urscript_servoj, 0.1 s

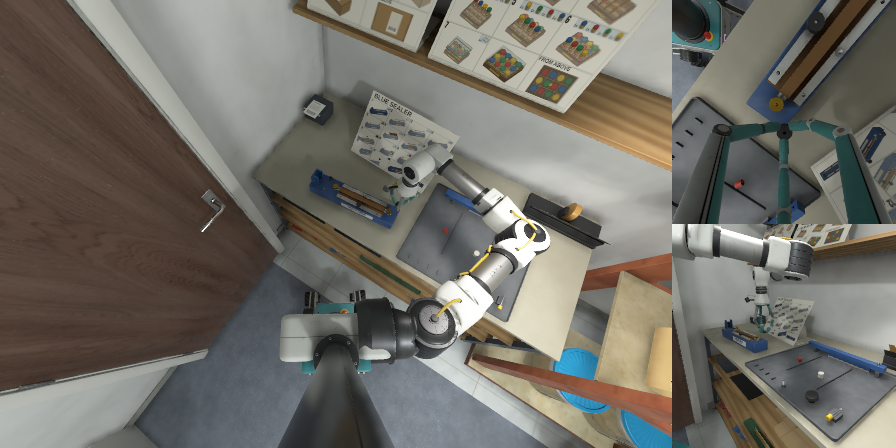R joints 73 59 -78 98 -101 86 -122, 509 -282 113, 2 -1 -100, 93 -35 3, 17, tips 0 -13 198, 12 8 199, -16 9 199. Torso joints 405. Base. Camera 44 -12 1104, 36 0 -93, -3 -100 -1
servoj([1.2709, 1.0373, -1.3675, 1.7020, -1.7632, 1.5080, -2.1250])
rq_move(230)
set_thumb([0.000, -0.013, 0.198])
set_index([0.012, 0.008, 0.199])
set_middle([-0.016, 0.009, 0.199])
set_torso([0.405])
set_base([0.000, 0.000, 0.0000])

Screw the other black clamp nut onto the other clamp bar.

servoj([1.3019, 0.8544, -1.3844, 1.5930, -1.7843, 1.5320, -2.3425])
rq_move(251)
set_thumb([0.000, 0.003, 0.192])
set_index([-0.012, -0.004, 0.188])
set_middle([0.011, -0.005, 0.186])
set_base([0.000, 0.000, 0.0003])
